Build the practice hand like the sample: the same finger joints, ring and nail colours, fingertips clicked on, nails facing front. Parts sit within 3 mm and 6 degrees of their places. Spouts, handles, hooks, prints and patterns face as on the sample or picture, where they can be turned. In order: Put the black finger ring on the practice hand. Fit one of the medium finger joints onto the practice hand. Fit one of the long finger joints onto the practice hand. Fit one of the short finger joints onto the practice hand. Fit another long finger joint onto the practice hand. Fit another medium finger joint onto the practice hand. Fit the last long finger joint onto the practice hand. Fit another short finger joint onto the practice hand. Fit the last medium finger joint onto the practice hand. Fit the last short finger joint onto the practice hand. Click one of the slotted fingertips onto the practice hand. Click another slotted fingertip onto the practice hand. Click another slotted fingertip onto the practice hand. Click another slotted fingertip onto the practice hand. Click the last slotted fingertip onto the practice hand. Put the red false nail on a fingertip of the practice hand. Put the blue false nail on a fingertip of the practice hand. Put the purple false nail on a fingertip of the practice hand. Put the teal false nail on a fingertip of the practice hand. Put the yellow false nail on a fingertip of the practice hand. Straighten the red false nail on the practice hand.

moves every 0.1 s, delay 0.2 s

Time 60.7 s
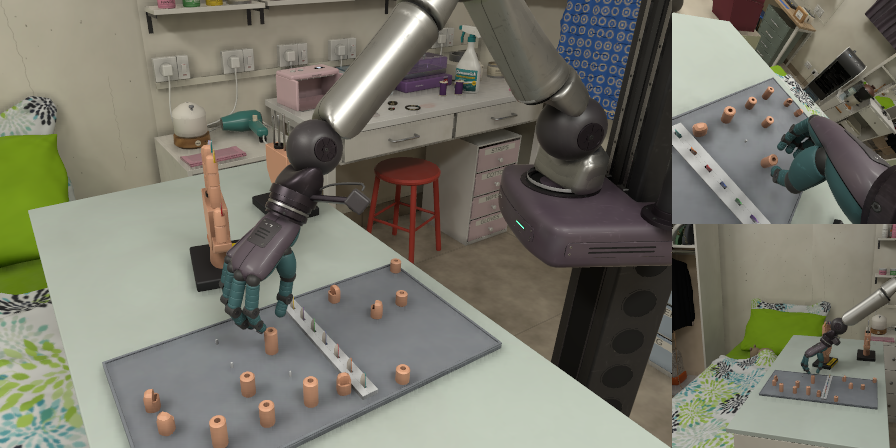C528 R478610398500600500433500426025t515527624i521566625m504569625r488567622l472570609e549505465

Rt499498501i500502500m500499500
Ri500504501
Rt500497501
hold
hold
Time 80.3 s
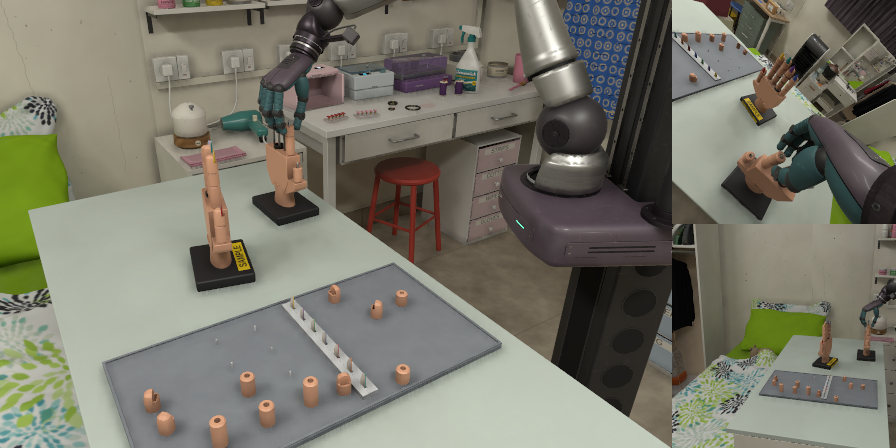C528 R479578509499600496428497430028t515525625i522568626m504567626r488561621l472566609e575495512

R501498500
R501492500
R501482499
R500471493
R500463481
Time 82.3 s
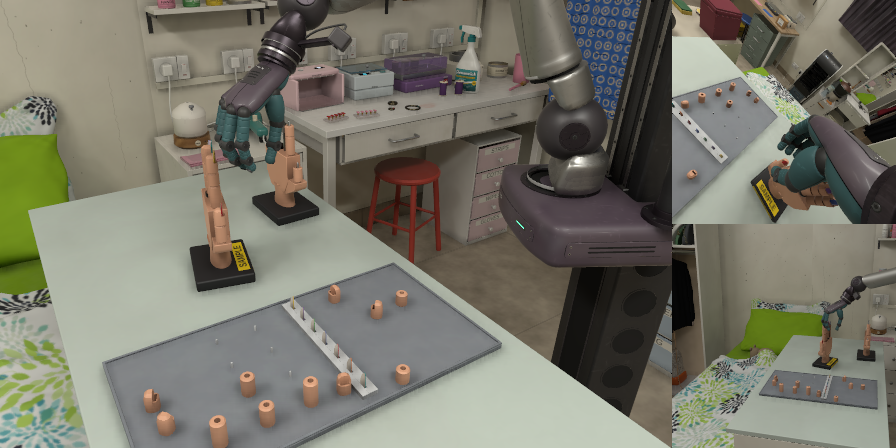C528 R473570431500600498431499427025t515527625i521567625m504567625r488567622l472569609e566492485

R496525422501499501500
R496527423
R497529424501499501500
R497531425500499500500
R497533426500499500500
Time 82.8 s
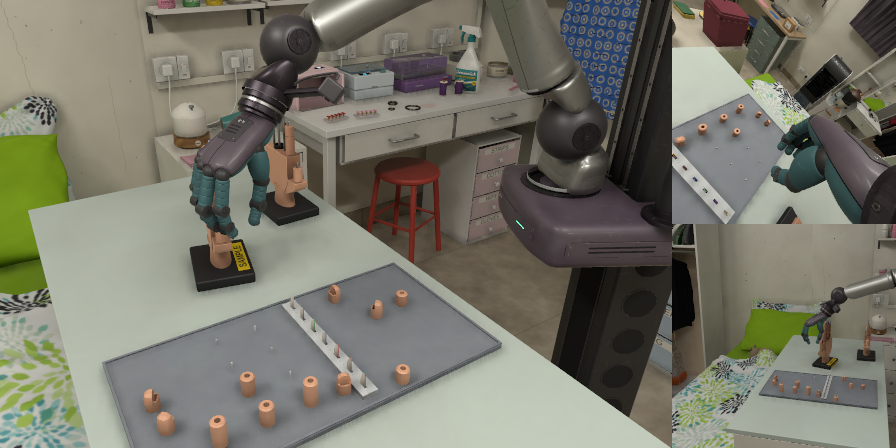C528 R470580399500600499433500426025t515527625i521567625m504567625r488567622l472569609e554500467

R497537428
R497541430500499501500
R497544439500499501500
R498544451
R499540467
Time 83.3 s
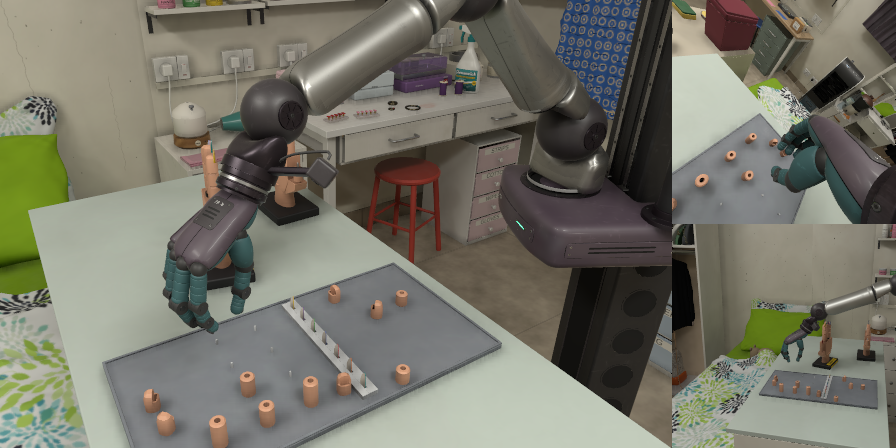C528 R468595369501600500434500425025t515527625i521567625m504567625r488567622l472569609e545516446

R500532482
R500521493
R501511498
R501504500500499500500
hold
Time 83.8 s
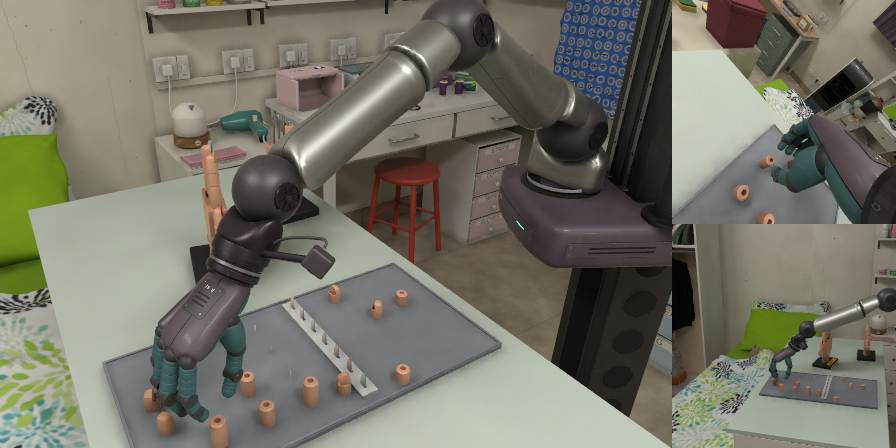C528 R467609358501600500434500425025t515527625i521567625m504567625r488567622l472569609e542525438

R501499501
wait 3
R501498502
hold
hold
R501498502
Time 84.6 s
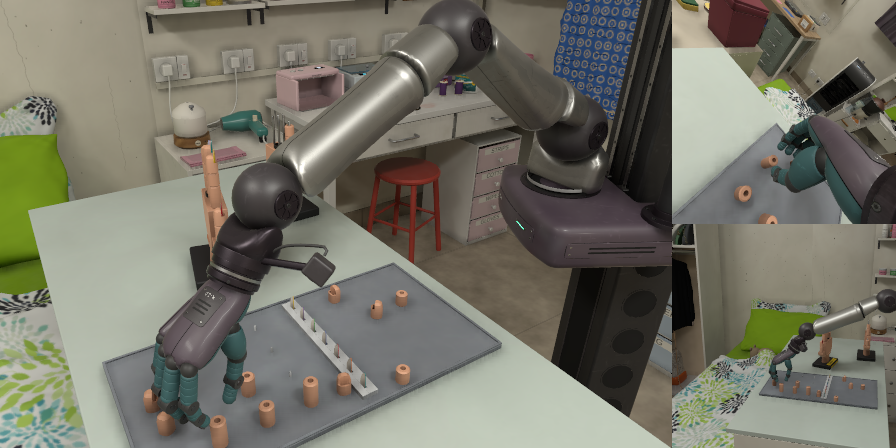C528 R468610358501600500435500424025t515527625i521567625m504567625r488567622l472569609e542525438

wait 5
R500503501
R500507500
R500512500
R501513500t500506500i500495500m500495500r500495500l500495500
R501513501
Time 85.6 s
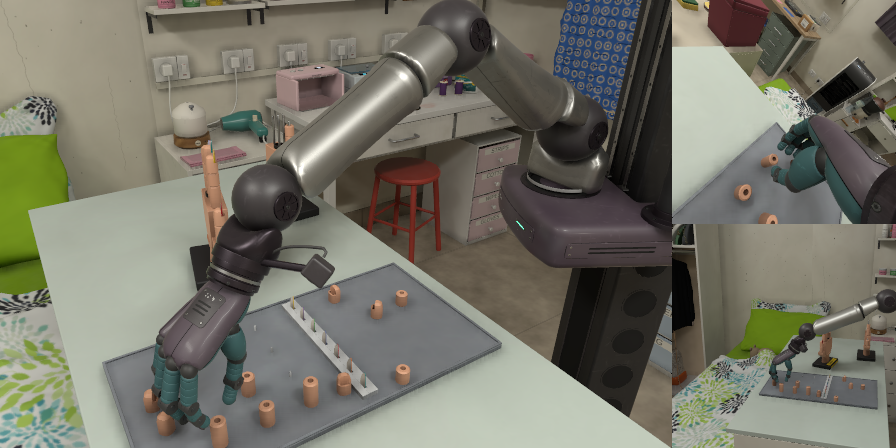C528 R467612358501600500435501424025t515527625i521567625m504567625r488567622l472569609e541526438

R502512501i500494500m500495500r500495500l500495500
R501508501t500505500i500494500m500495500r500495500l501495500
R501504501t500503500i500496500m500495500r500495500l500495500
Rt500500499i500500499m500495500r500495500l500495500
Rt500500499m500495500r500495500l500495500
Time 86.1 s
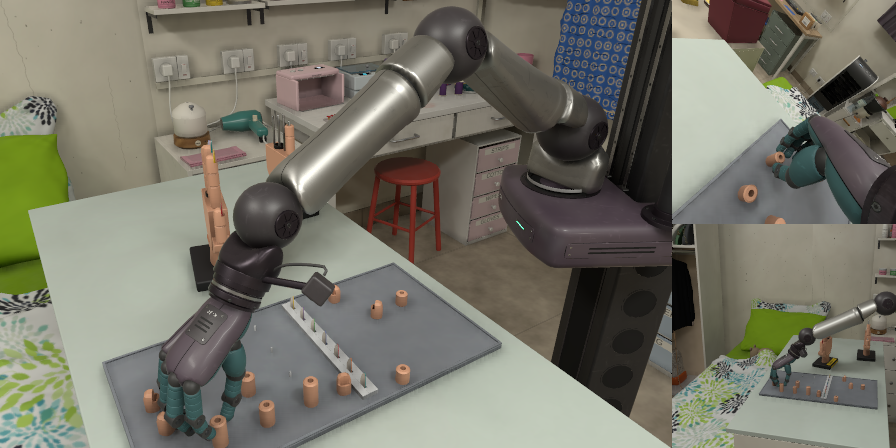C528 R467616358501600500435500424013t515532625i521561626m504560625r488559622l472561609e540528438

Rm500495500r500495500l500495500
Rm500495500r500495500l500495500
Rm500500499r500498500l500499500
Rt501506499i500498500m500500499
R501495501
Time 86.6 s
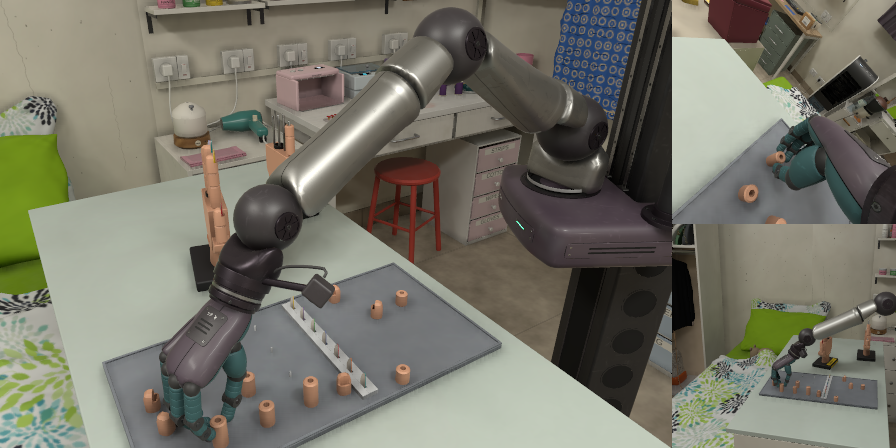C528 R467617358501600500435500424011t515531624i521562625m504553625r488552622l472554609e540528438

R501487501
R501478503i500496499m500498500l500499500
R501468506i500495499r500499500
R501460516
R502452530500501500500t500505499i500495499l501499500
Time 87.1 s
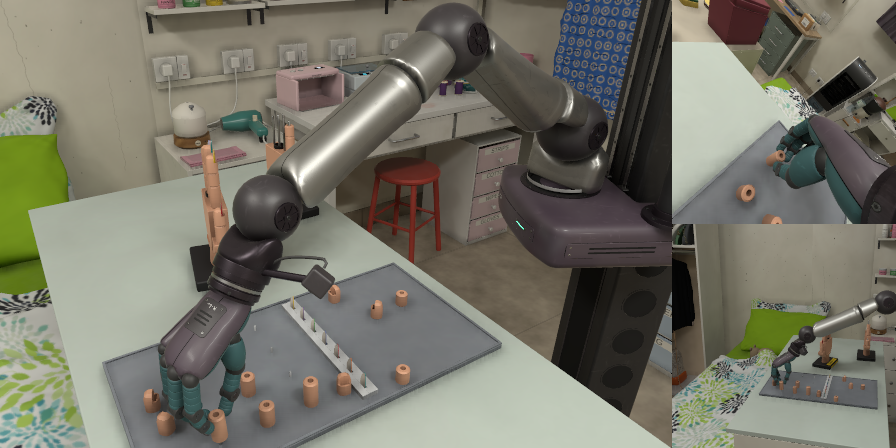C528 R467613358501600500435500424009t515534624i521562626m504554625r488553622l472555609e541527438

R502448546m500499500
R503448559i500494499r500499500
R504452566500501500500t501507498i499494498m500498499l500499500
R504457570t502508498i499493498
R505461572500501500500t502509497i499493497
